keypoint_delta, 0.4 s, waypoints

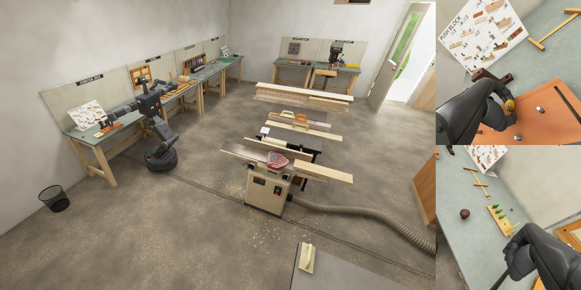R -1065 1222 3058, 0 100 0, -100 0 -3, 0, tips 21 44 80, 17 48 125, 6 44 75, -10 40 67, -22 38 60. L -1480 1384 2345, 1 100 0, 92 -1 -39, 29, tips 15 -25 124, 24 -69 125, 6 -69 125, -10 -42 64, -22 -40 58. Base. Camera 2289, -1 59 80, 100 1 0

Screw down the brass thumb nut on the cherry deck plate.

R500500500t500500500i500500500m500500500r500500500l500500500 L499499500493501526503500478t500494500i500500500m500508500r500502502l501501502 B500500500
